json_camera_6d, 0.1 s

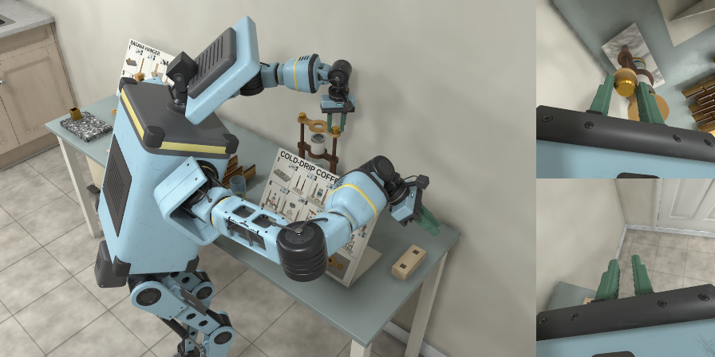R 415 121 1224, 75 64 18, -32 59 -74, 19. L 237 -178 1716, 2 79 61, -100 4 -2, 33. Base. Camera 1207, -3 -79 -61
{"right": {"position": [0.415, 0.121, 1.224], "rotation": [0.582, -0.494, -0.646, -0.325, 0.587, -0.742], "gripper": 0.019}, "left": {"position": [0.237, -0.178, 1.716], "rotation": [0.040, 0.611, -0.791, -0.999, 0.038, -0.022], "gripper": 0.033}, "base": [0.000, 0.000, 0.000]}

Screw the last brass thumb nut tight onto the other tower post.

{"right": {"position": [0.415, 0.121, 1.224], "rotation": [0.582, -0.494, -0.646, -0.325, 0.587, -0.742], "gripper": 0.019}, "left": {"position": [0.237, -0.178, 1.716], "rotation": [0.467, 0.538, -0.702, -0.884, 0.298, -0.360], "gripper": 0.033}, "base": [0.000, 0.000, 0.000]}
